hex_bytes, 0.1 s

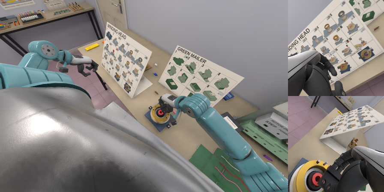R 119 499 232, 0 100 0, -48 0 88, 35, tips 15 22 124, 23 72 125, 6 72 125. L -311 419 419, 0 100 0, -63 0 -77, 7, tips 18 -31 106, 18 -63 108, 6 -44 74. Base. Head 39 58. Camera 641, 0 85 53, 100 0 0

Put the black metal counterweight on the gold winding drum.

85D8CC8017ED804758C96800800800800800800800800800800800800800800800EB0800800800800800800800800800800800800800800
